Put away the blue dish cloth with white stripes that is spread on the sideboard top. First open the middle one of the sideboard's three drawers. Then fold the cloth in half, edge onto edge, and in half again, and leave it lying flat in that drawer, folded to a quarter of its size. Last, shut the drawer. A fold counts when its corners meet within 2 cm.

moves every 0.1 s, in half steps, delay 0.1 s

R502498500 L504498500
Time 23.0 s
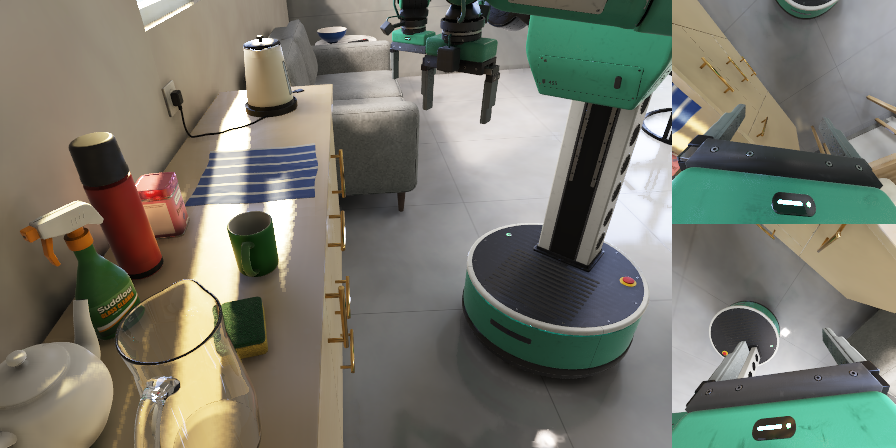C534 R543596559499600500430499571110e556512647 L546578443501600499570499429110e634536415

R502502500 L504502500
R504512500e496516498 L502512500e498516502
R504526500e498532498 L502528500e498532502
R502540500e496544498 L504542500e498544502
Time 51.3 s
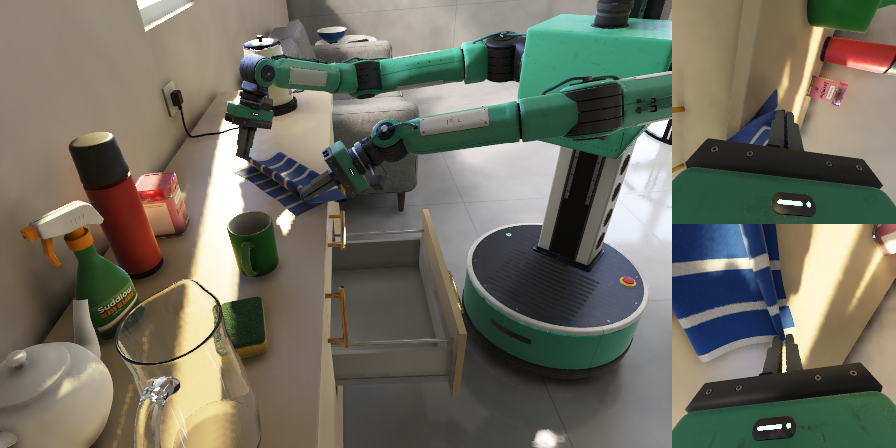C534 R426624511469591474430459442017e513599583 L470624456412545484456411492014e609581446

L502504498500500500500
L504496500
R502494500 L502496500
R491496491 L495498493
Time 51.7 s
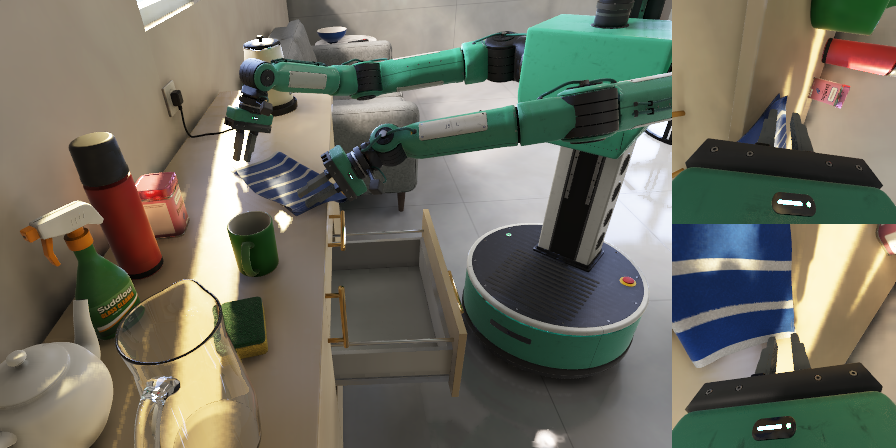C534 R426624510468591474430459442020e513599582 L470625456412545484456411492020e609582447

R478498480 L485500484
R473496473 L480498480
R474490475 L482492480
R483468486 L495470489
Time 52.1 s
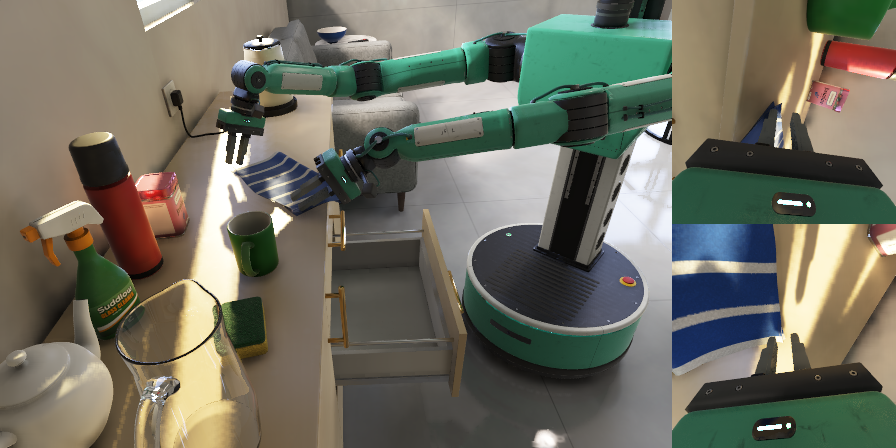C534 R420624506469591474430460442020e512596572 L465625452412545484455411492020e606586452

R496450498500504500500 L511448493e500474496
R511442507500516498500 L538436486e523444454
R519450510499528494505 L561438476e542432426
R529458507499544488500e501476492 L574438461e555430415
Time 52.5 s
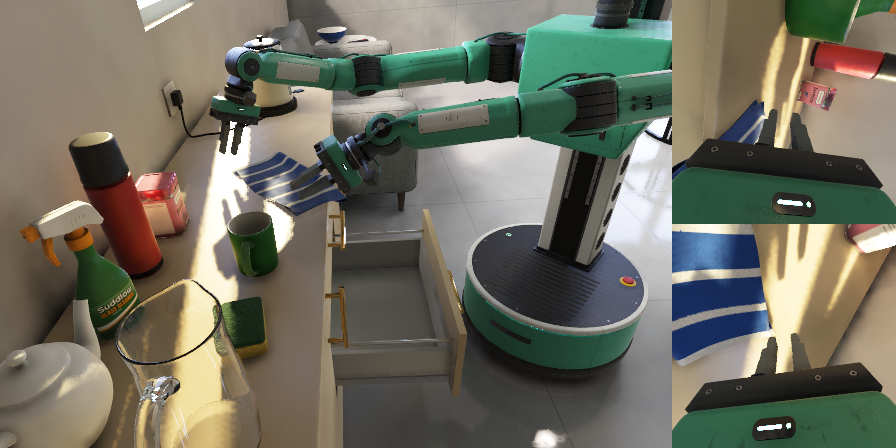C534 R420615506469592476425461447020e512592569 L469615450412545484456411492020e608579448

R540466500498554484511e499478488 L577438457
R549482489498560482500 L578444445
R557498477498562480511 L575452437
R559508472498562480500 L568462426e563472436
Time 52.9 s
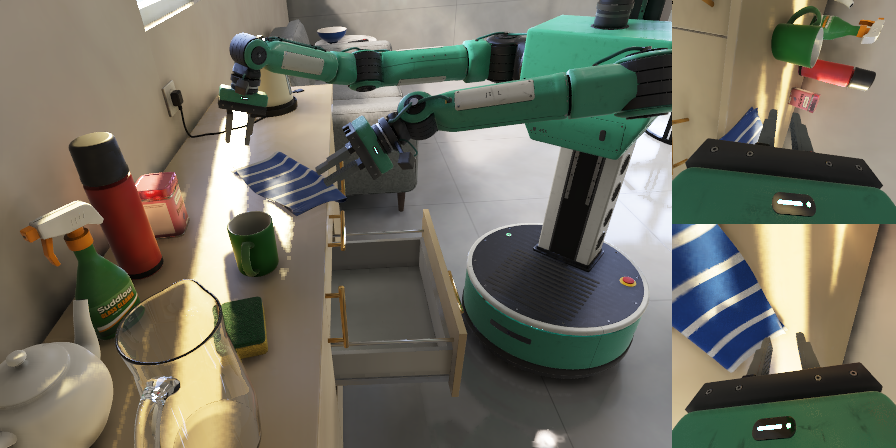C534 R430610504473596488405472487047e512589567 L486602438412545484456411492020e625563427

R559508472498564482510 L564470418e560476444
R559506474498564482500 L561478414e559484448
R559506472498564480511 L559480411e557492451
R559506472498564480500 L557482409e555496455
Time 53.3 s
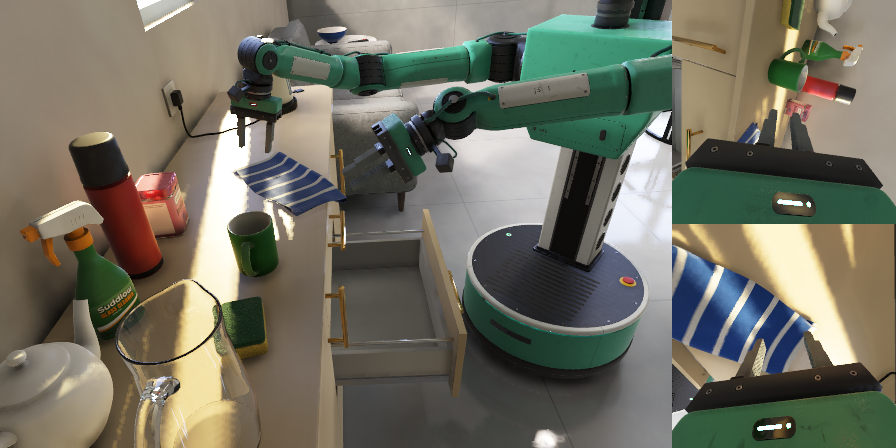C534 R442612498484599497407485532068e513590562 L498597419412545484455411492020e639558415

R559506472498564482508 L555484409e552498461
R555504473498558484500 L555482409e554500463
R549504477498550484503 L557482411e552504465
R536502481497536488500 L554484417e548512467
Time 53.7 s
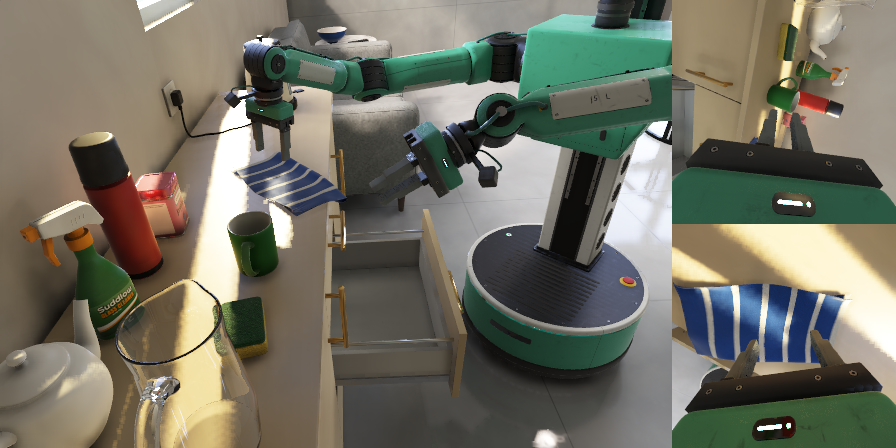C534 R453614492496600500427497568079e514592557 L510594400412545484455411492020e651557406

R527502487499524492500 L548486422e543514472
R517500494500514496500 L536490445
R510498497500508498500 L523494468
R504498500 L511496487
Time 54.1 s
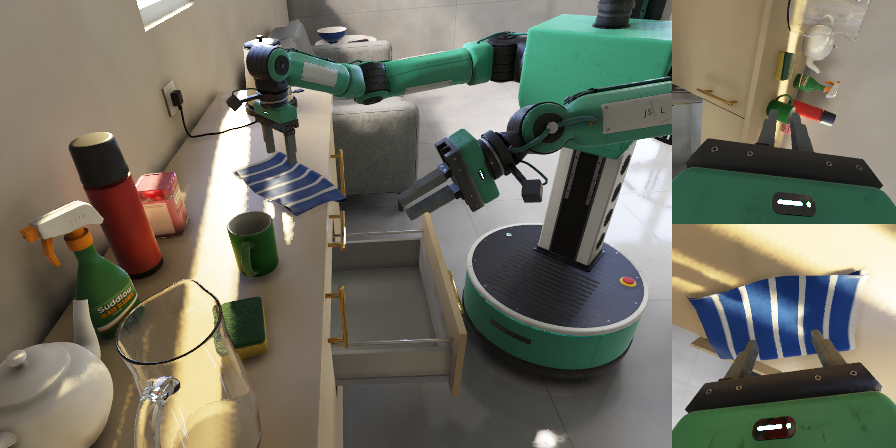C534 R457614490500600500436499577079e514593556 L517592388412546484455411492020e659559402

hold
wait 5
L502498502
hold
L502498502
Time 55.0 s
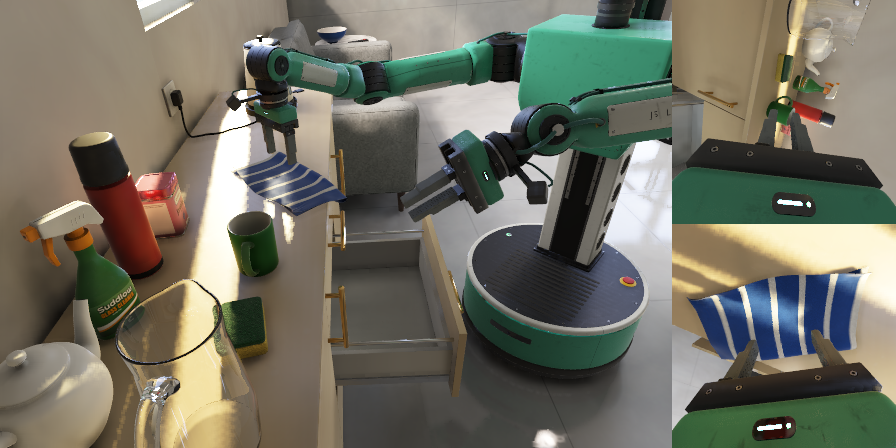C534 R456614490500600500437500577079e514593555 L517592387412546484455411492020e659559401

hold
hold
R504520500500502500500
R506544499500504500500
R504558498500504500500
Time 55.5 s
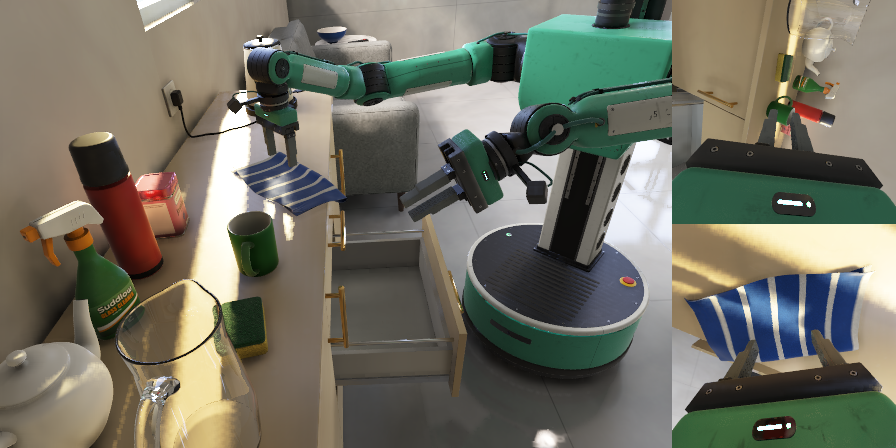C534 R457618490500600500437500578079e514594556 L517592387412546484455411492020e659559402

R504556498498504500500
R504544502500504500500
R504532504500506500500
R505516511500514500500
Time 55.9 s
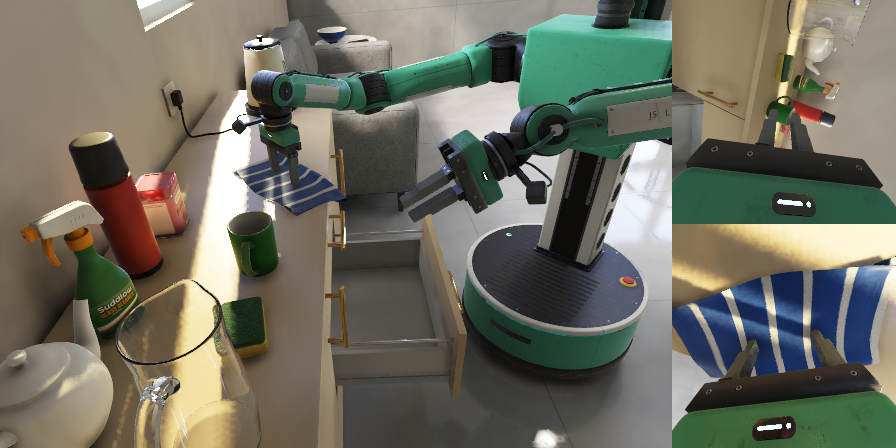C534 R457629490500600500440500580079e514601558 L517592387412546484455411492020e659559402

R504502519500526500500
R504502524500534500500
R505502527500536500500
R505502529500538500500
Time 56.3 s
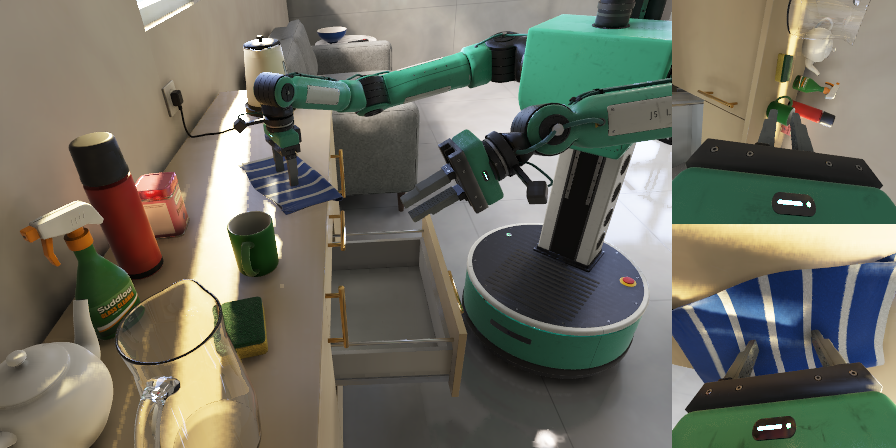C534 R457630494500600500459500591079e514605563 L517592387412546484455411492020e659559401

R505502529500538500500
R503502528500538500500e497500528
R503502528500538500500e495490532
R505498527500534500500e497494528
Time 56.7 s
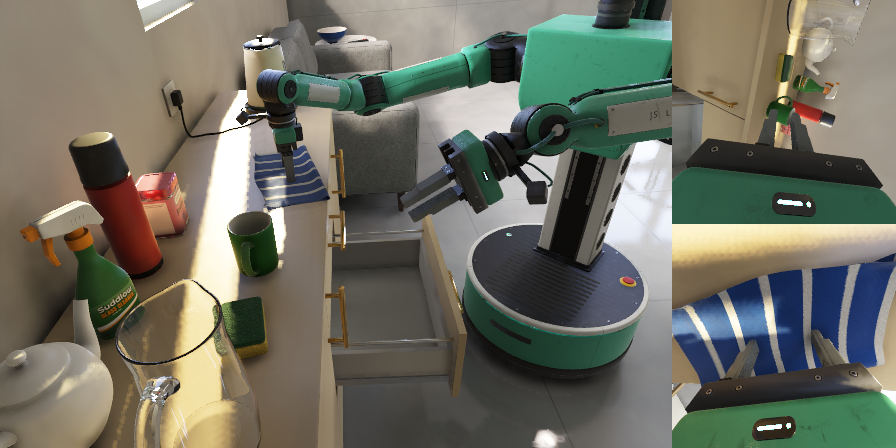C534 R458630499499600500482500598079e514606567 L517592387412546484455411492020e659559402

R506492521500528500500e498492520
R503468508500518500500e495470506
R501444490500508502490e495452487
R500442456501502506487
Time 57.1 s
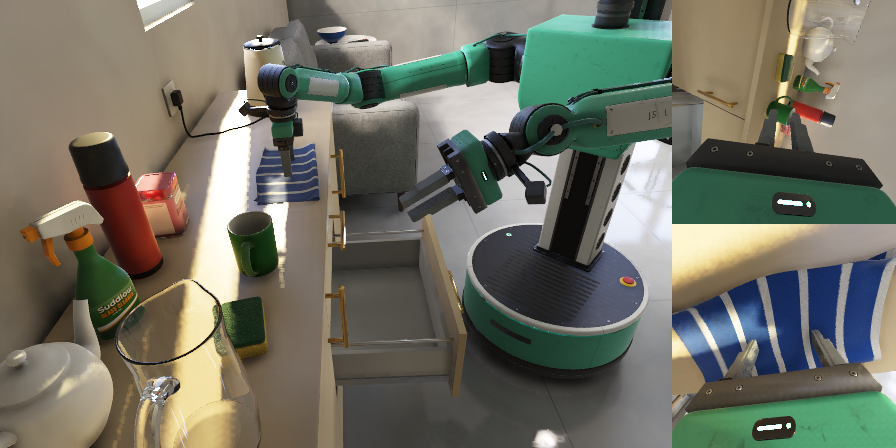C534 R458626502499600500499500600079e513602572 L517592387412546484455411492020e659559402

R498456421505500513481
R498470397506500517500
R497474393506500519487
R496476395504500519500
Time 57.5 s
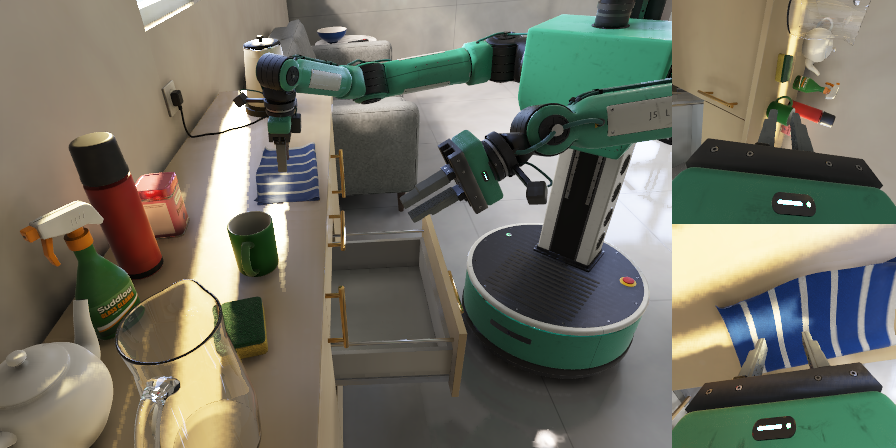C534 R457617483489599504500496600039e515592553 L517592387412546484455411492020e659559402

R496478403504500519495
R499484428505500515500
R501488454503500508500
R500492482
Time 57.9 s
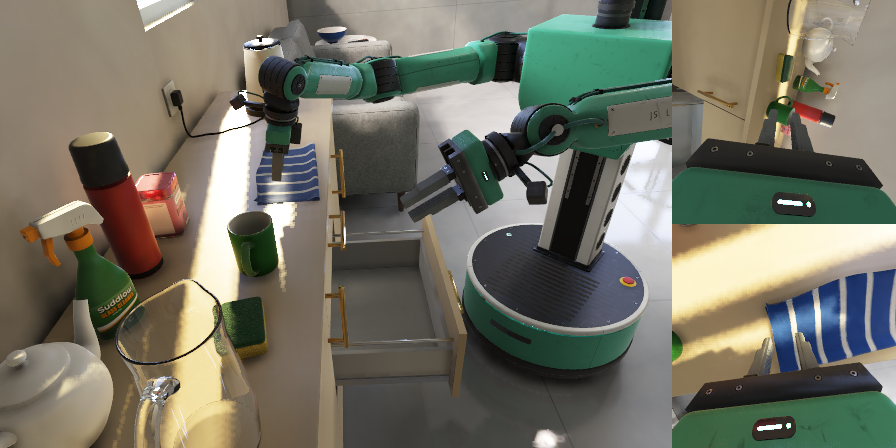C534 R456614467480598507501493600034e521585535 L517592387412546484455411492020e659559402

R502496496500500502500
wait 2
L502498502
hold
R502500502
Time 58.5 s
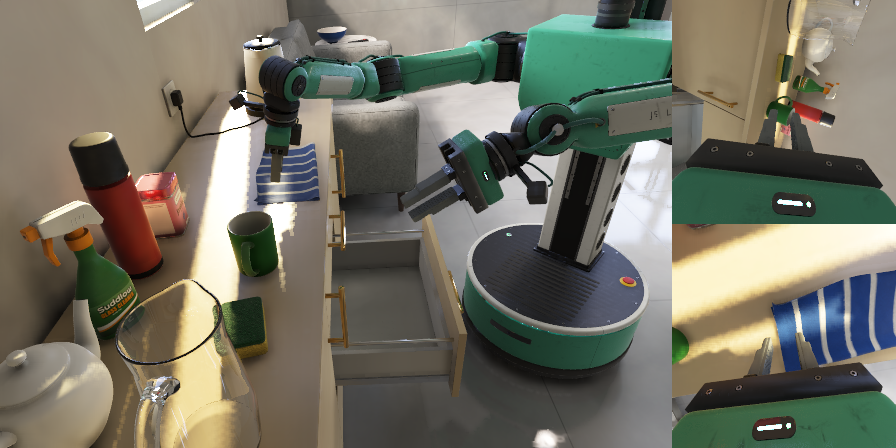C534 R456614466479598507501493600034e521585534 L517592387412546484455411492020e659559402

hold
hold
hold
R510514503500498498500
R514530503498494496500
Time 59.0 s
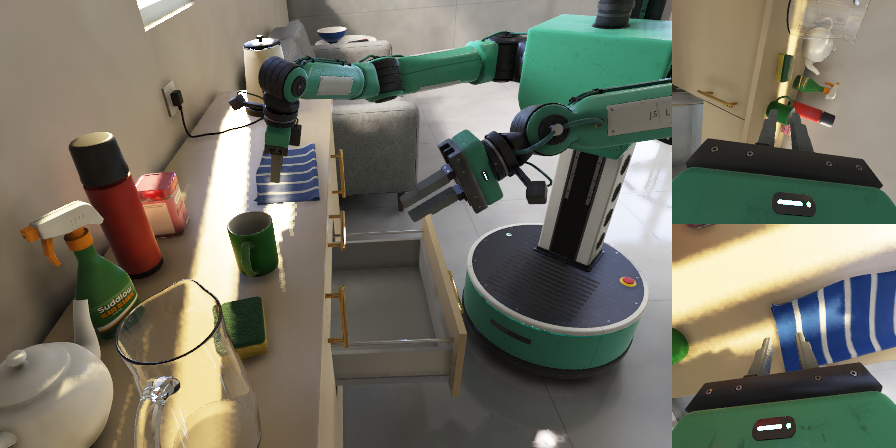C534 R456614466479598507501493600034e521585534 L517592387412546484455411492020e659559402

R516546504499492494500
R516550504501494494500
R512544501500496496500
R506534501500498498500e502514498
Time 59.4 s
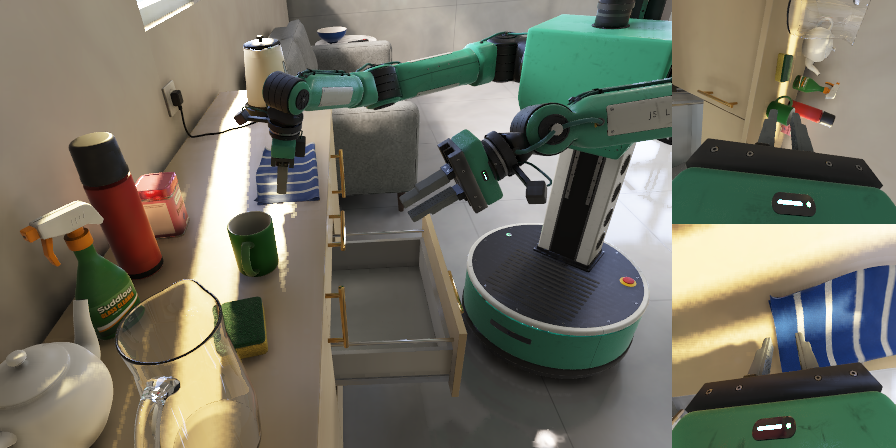C534 R458623466483598506496493600034e520592537 L517592387412546484455411492020e659559402

R504526502e500506496
R504522504
R503512508
R503504512500500500483
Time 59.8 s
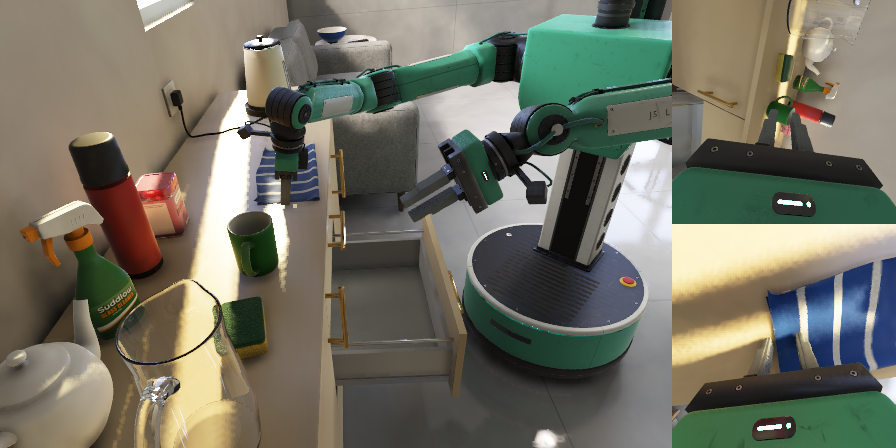C534 R459629467483598506495493600034e519595539 L517592387412546484455411492020e659559402

R502506516
R500504518502500498469
R500504520 L502498502
R501504514
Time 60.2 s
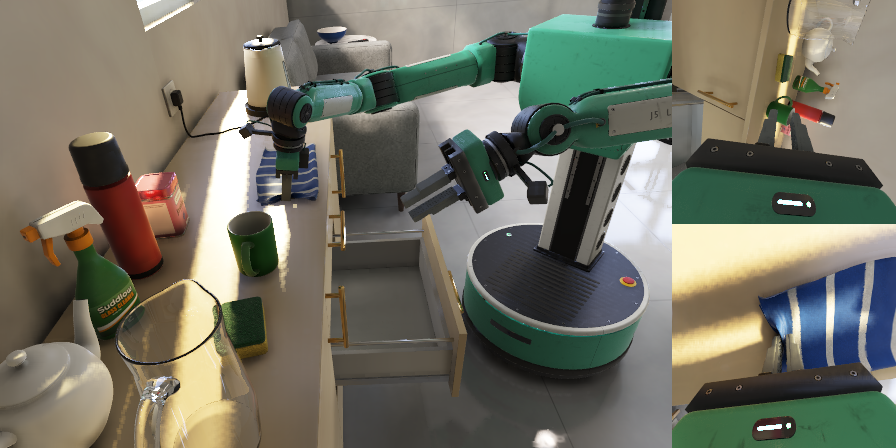C534 R459629469484598506495493600003e518596542 L517592387412546484455411492020e659559402

R501504510
R501500506
R506488505497500492500 L502498502
R508470505493500485500
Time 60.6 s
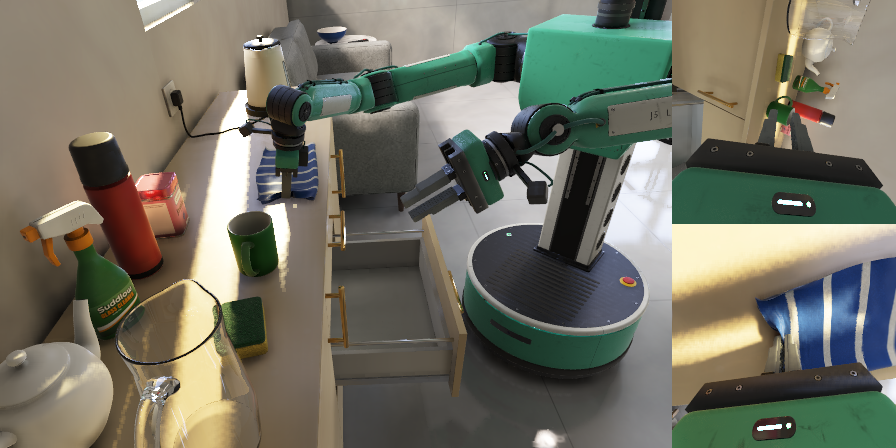C534 R459629470484599506495493600003e518596543 L517592387412546484455411492020e659559401

R511448509492500481500
R513436515492500479500
R507430529495500485500
R504426541
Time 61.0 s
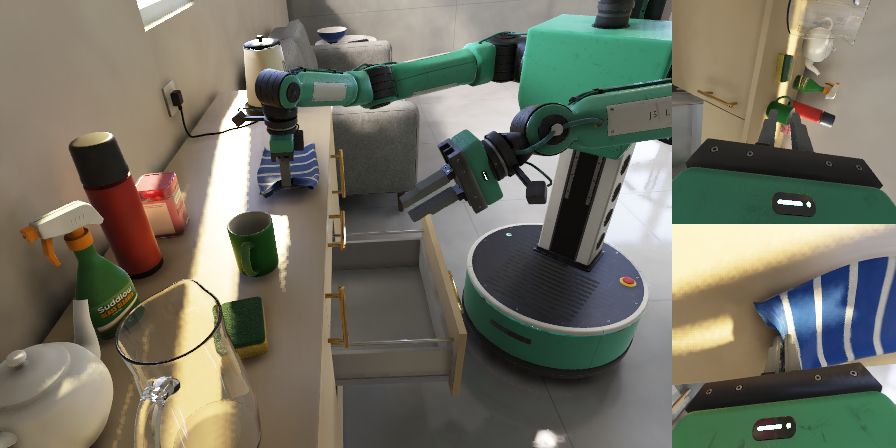C534 R460619473499600500495500600003e518589543 L517592387412546484455411492020e659559402

R501428552
R500434560
R499446570
R498458578e486482565
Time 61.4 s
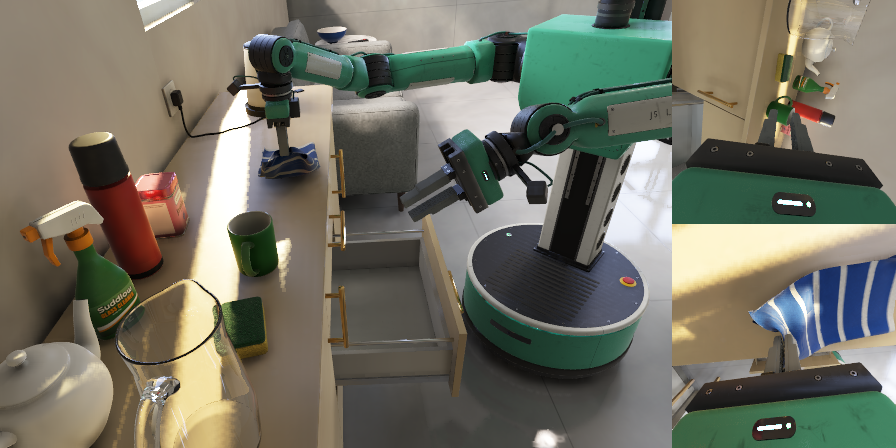C534 R460605484499600500495500600003e515586553 L517592387412546484455411492020e659559401

R500474584500500498500e486484579
R499488588e489488587
R499506586e492496586
R498520580e497496586
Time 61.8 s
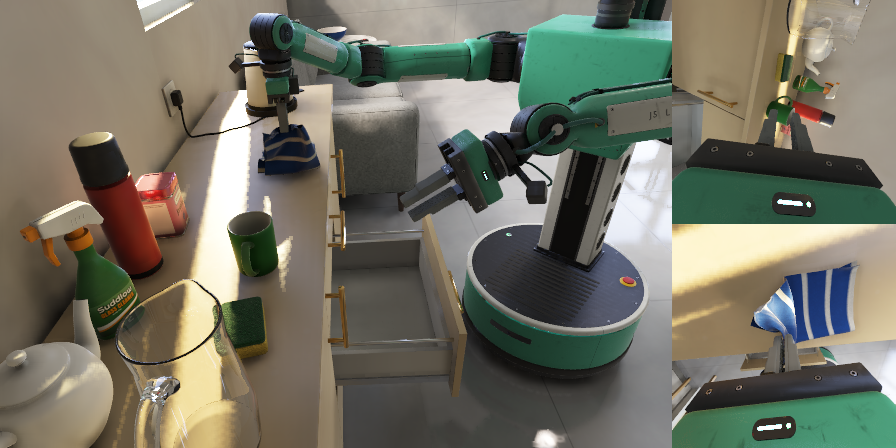C534 R459601502499600500495500600003e512583572 L517592387412546484455411492020e659559402

R500524564e499494568
R501520546e501494548
R502512524e500498520
R503502508
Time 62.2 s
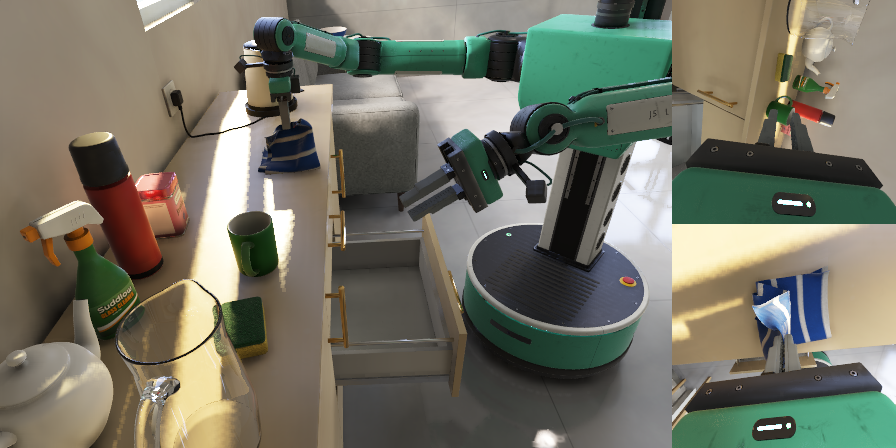C534 R458605514500600500495500600003e512582583 L517592387412546484455411492020e659559401

hold
hold
hold
hold
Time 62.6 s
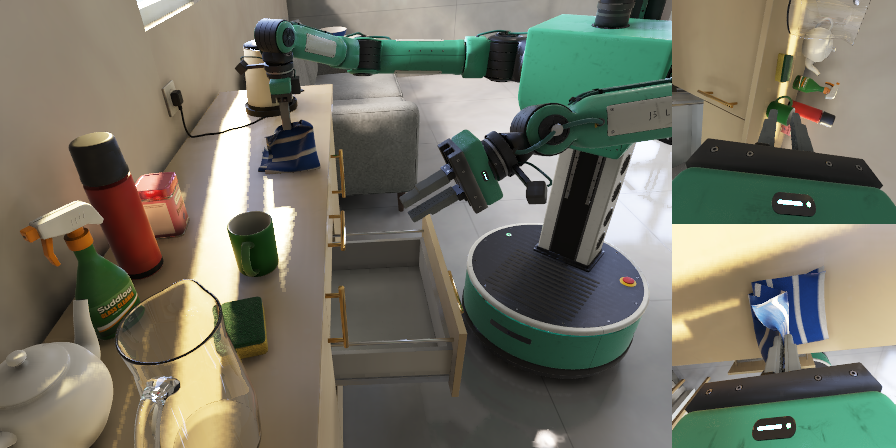C534 R459606515500600500495500600003e512582585 L517592387412546484455411492020e659559401

R502498498
hold
R502496498
hold
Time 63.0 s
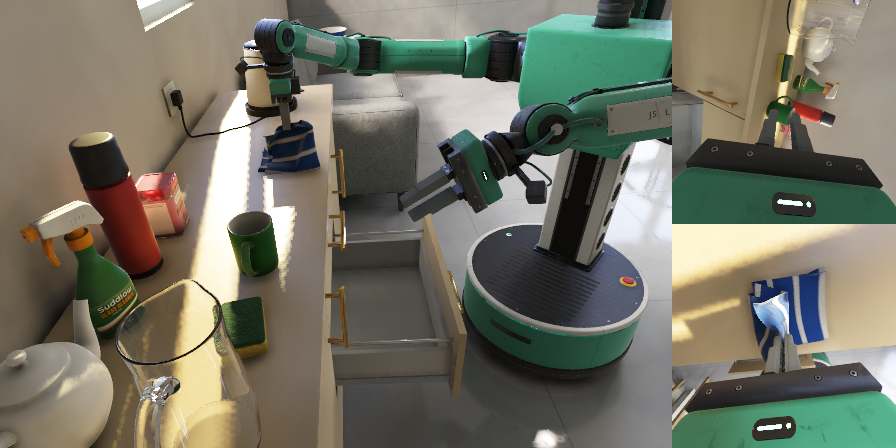C534 R458606515500600500495500600003e512582584 L517592387412546484455411492020e659559401

hold
hold
R500514516
R497534534
